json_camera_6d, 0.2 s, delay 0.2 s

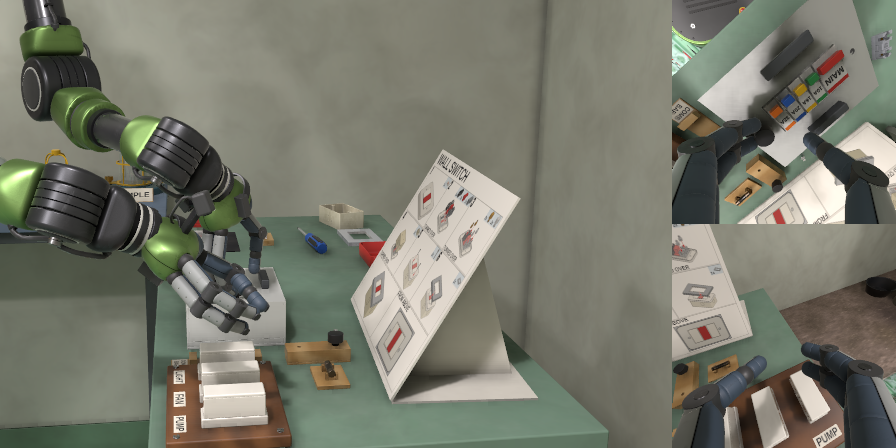R -101 99 1033, 79 61 -3, -20 21 -96, 37, tips 0 -28 145, 12 27 146, -12 26 146. L -141 75 1323, 16 89 42, 55 -43 71, 47, tips 0 30 145, 12 -33 147, -12 -36 147. Base. Camera 468, 2 -98 -22
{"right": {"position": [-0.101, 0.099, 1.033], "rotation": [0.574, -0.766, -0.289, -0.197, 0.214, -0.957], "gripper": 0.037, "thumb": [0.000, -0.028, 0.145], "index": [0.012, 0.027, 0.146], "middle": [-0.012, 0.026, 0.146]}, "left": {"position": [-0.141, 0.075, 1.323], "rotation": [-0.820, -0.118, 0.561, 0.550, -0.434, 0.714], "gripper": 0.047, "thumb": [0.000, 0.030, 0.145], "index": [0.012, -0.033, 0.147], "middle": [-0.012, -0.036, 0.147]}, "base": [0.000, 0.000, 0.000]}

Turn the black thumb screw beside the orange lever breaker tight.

{"right": {"position": [-0.100, 0.098, 1.034], "rotation": [0.575, -0.766, -0.287, -0.197, 0.211, -0.957], "gripper": 0.038, "thumb": [0.000, -0.028, 0.145], "index": [0.012, 0.027, 0.146], "middle": [-0.012, 0.027, 0.146]}, "left": {"position": [-0.152, 0.081, 1.309], "rotation": [-0.818, -0.133, 0.559, 0.555, -0.439, 0.707], "gripper": 0.040, "thumb": [0.000, 0.030, 0.145], "index": [0.012, -0.029, 0.146], "middle": [-0.012, -0.027, 0.146]}, "base": [0.000, 0.000, 0.001]}
